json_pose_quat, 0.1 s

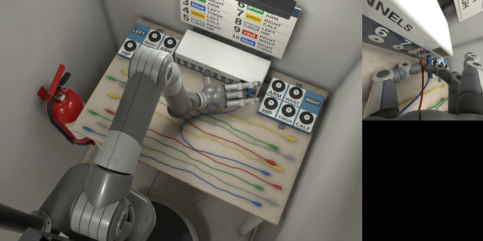R 724 -82 50, 73 -52 -44, -1 -65 76, 4, tips 0 -15 158, 30 108 170, 0 12 161, -30 94 177. Base. Camera 61 -271 1470, 29 21 -93, 52 -85 -3
{"arm": {"position": [0.724, -0.082, 0.050], "rotation": [0.383, 0.833, 0.164, 0.364], "gripper": 0.004, "thumb": [0.000, -0.015, 0.158], "index": [0.030, 0.108, 0.170], "middle": [0.000, 0.012, 0.161], "ring": [-0.030, 0.094, 0.177]}, "base": [0.000, 0.000, 0.000]}

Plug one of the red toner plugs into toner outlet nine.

{"arm": {"position": [0.725, -0.082, 0.050], "gripper": 0.000, "thumb": [0.000, -0.006, 0.153], "index": [0.030, 0.108, 0.171], "middle": [0.000, 0.001, 0.156]}}
